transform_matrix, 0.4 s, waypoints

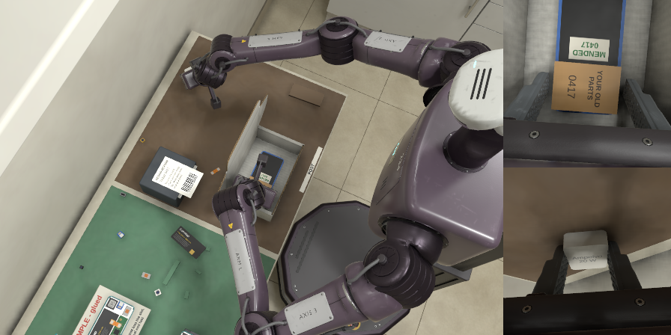R 715 -206 16, 44 -32 -84, 58 81 0, 39. L 397 45 27, 0 -42 -91, -100 0 -1, 77. Base. Camera 296 472 1345, 10 -34 -94, -91 -41 5
right matrix: -0.681 0.584 0.441 0.715 0.491 0.811 -0.318 -0.206 -0.544 0.000 -0.839 0.016; gripper: 0.039
left matrix: -0.004 -1.000 0.004 0.397 -0.908 0.002 -0.420 0.045 0.420 -0.006 -0.908 0.027; gripper: 0.077
base: 0.000 0.000 0.000

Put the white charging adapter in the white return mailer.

right matrix: -0.680 0.584 0.443 0.715 0.491 0.812 -0.317 -0.206 -0.545 0.002 -0.839 0.113; gripper: 0.035
left matrix: -0.004 -1.000 0.005 0.396 -0.908 0.002 -0.420 0.046 0.420 -0.006 -0.908 0.123
